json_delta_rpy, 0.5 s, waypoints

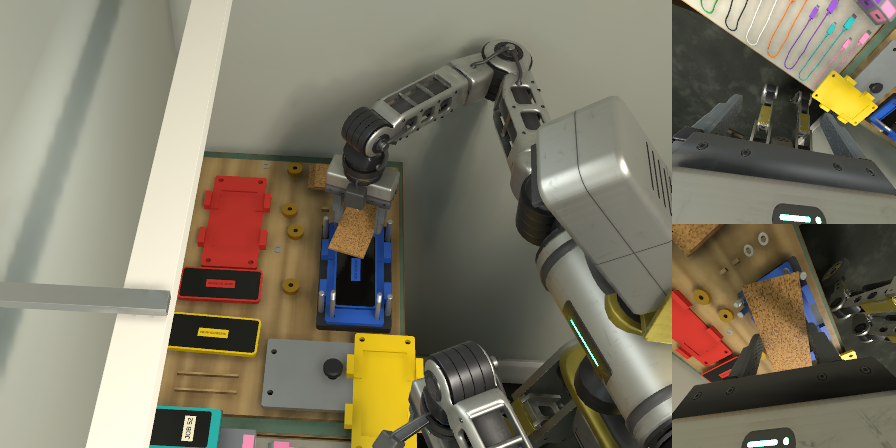R 265 -425 949, 0 -1 -100, -80 60 0, 61. L 347 75 1076, 0 0 -100, 0 -100 0, 110. Base. Camera 655 486 2103, -23 -60 -76, -95 31 4

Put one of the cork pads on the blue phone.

{"right": {"position": {"x": 11.1, "y": 32.8, "z": -34.1}, "rotation": {"roll": 0.3, "pitch": -0.1, "yaw": 16.0}, "grip": 0.46}, "left": {"position": {"x": 0.1, "y": 0.0, "z": 0.0}}}
